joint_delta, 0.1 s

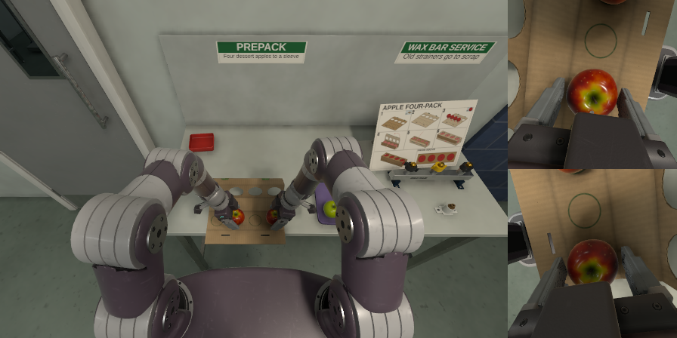R joints -6 37 57 73 60 23 -142, 402 -80 32, -1 33 -94, 100 0 -2, 80. L joints -6 30 72 61 55 25 -135, 403 73 34, 0 -35 -94, -100 0 0, 77. Torso joints 815. Base. Head 0 53. Camera 16 0 863, 60 0 -80, 0 -100 0

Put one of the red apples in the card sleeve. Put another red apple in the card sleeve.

R500500502499502499498502 L500500503498503499497504 B500500500 E500499
